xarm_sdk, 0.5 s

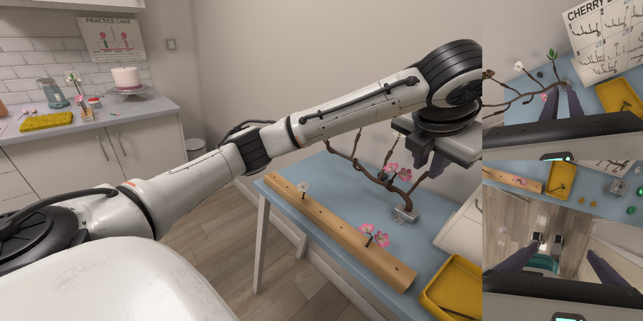R 299 -160 347, 0 0 -100, 0 -100 0, 128. L 657 64 209, 63 -11 -76, -33 -93 -14, 20. Base. Camera 128 68 446, 55 64 -54, 76 -65 0
right.set_servo_cartesian([299.3, -159.7, 347.2, -180.0, 0.0, 0.0])
right.set_gripper_position(850)
left.set_servo_cartesian([656.6, 63.6, 208.6, -169.6, -39.0, -26.3])
left.set_gripper_position(134)
base.move(0.0, 0.0, 0.0)

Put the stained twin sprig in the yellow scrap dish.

right.set_servo_cartesian([299.4, -159.7, 347.2, -180.0, 0.0, 0.0])
left.set_servo_cartesian([726.4, 170.0, 228.6, -171.9, -49.6, -6.0])
base.move(0.2, 0.0, 0.0)
